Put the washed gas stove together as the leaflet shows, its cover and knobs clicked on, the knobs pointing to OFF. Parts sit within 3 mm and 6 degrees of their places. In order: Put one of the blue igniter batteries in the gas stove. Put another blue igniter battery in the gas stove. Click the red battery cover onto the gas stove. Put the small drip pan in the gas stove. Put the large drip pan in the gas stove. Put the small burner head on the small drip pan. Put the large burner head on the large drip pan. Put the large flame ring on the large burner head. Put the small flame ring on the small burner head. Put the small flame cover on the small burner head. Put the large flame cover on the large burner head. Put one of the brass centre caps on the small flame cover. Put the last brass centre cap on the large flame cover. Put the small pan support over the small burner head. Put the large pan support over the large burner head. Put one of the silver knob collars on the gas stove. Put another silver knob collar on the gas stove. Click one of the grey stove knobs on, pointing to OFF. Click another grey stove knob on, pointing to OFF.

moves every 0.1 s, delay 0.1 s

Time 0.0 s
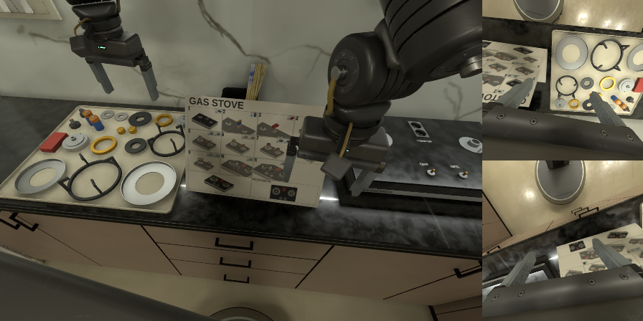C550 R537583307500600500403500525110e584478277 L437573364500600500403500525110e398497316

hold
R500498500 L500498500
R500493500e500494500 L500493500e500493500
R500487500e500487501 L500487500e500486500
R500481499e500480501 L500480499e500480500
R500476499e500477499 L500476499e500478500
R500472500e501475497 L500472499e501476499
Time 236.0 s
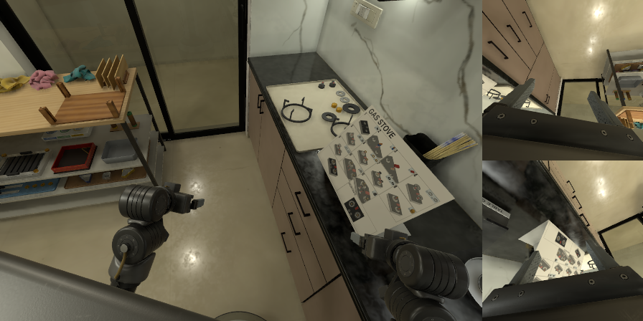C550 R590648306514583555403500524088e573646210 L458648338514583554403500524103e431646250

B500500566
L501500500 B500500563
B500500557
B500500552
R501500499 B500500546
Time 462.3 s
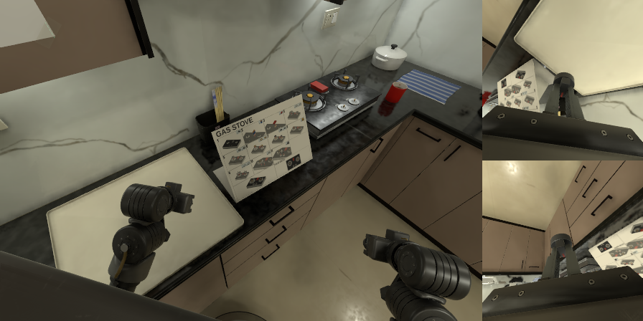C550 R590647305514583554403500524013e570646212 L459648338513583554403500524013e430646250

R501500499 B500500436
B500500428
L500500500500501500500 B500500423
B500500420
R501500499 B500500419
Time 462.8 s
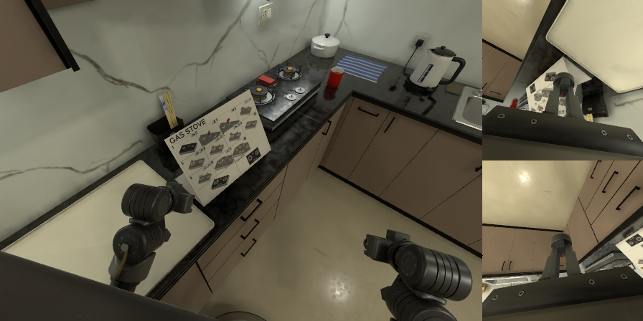C550 R591647305514583554403500524013e569646211 L459648338513583554403500525013e431646250

B500500420
L500499500 B500500423
B500500426
B500500432
B500500441
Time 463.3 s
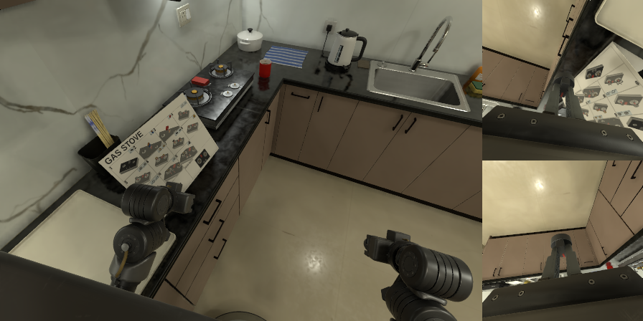C550 R591648305514583554403500524013e569646213 L459648338513583554403500525013e430646249

B500500450
R499500501 L499500499 B500500461
B500500473
B500500485
R498499501 L498500500 B501500495
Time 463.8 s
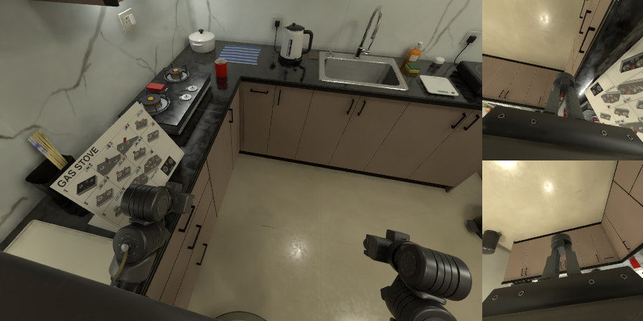C550 R590648305514583554403500524013e569646213 L459648338513583554403500525013e429646249

B504500499
L499500500500499500500 B508500501
B513500501
R501501501 B518500501
B524500500
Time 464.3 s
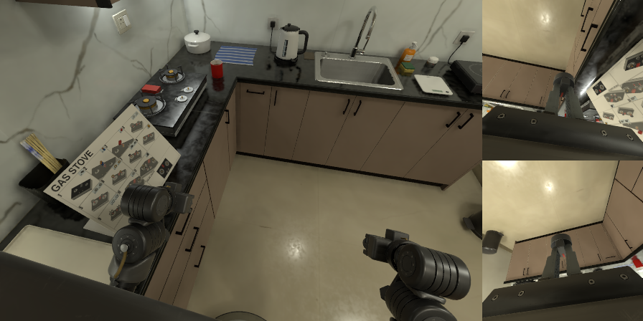C550 R590647306514583554403500524013e570646215 L458648338513583554403500524013e430646250

B528500500
B533500500
B537500500
B541500500
B545500500
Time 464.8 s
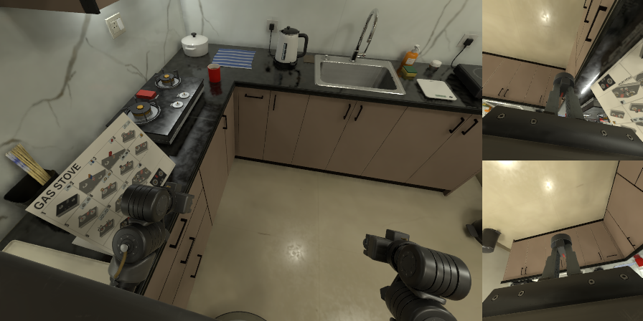C550 R590647306514583554403500524013e570646213 L459648338513583554403500524013e429646249

B549500500
B553500500
B557500500
B561500500
B563500500
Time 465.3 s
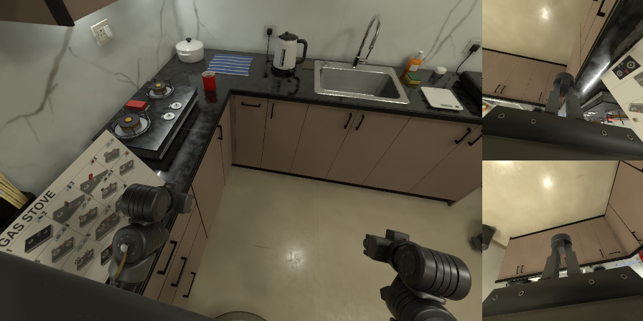C550 R590647306514583554403500524013e570646217 L459648338513583554403500524013e430646252

B565500500
B568500500
B571500500
B572500500
B574500500
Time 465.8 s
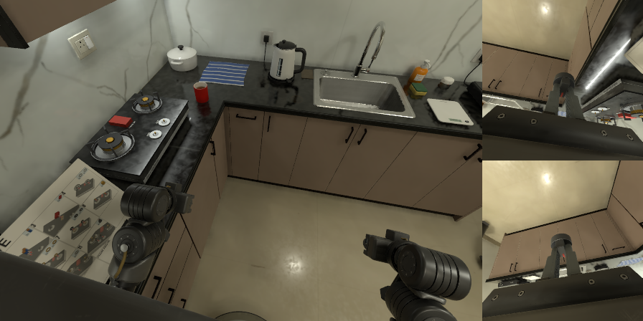C550 R590647305514583554403500524013e570646213 L458648338513583554403500524013e429646249

B576500500
B576500500
B578500500
B579500500
B578500500
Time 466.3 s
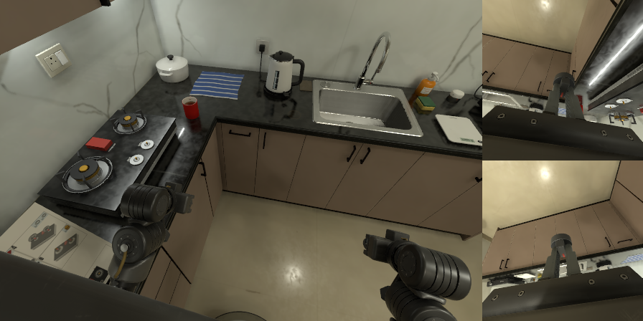C550 R590647305514583554403500524013e570646213 L458648338513583554403500524013e429646249

B578500500
B577500500
B577500500
B577500500
B574500500
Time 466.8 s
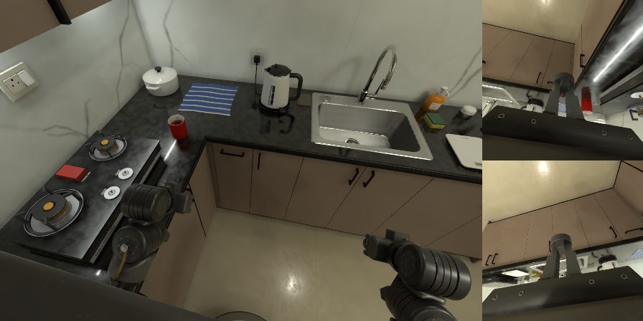C550 R590647305514583554403500524013e570646217 L458648338513583554403500524013e430646252

B572500500
B571500500
B568500501
B567500501
B563500500
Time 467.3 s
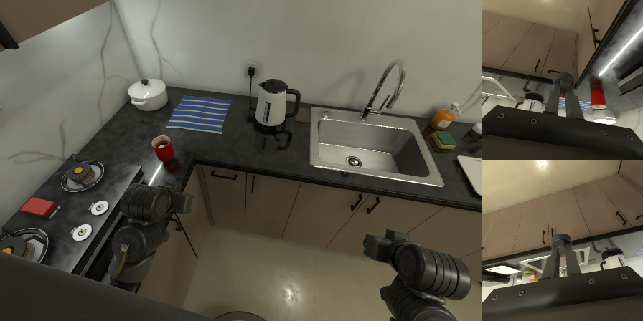C550 R590648305514583554403500524013e570646216 L458648338513583554403500524013e430646251

B561500500
B557500500
B553500500
B549500500
B545500500
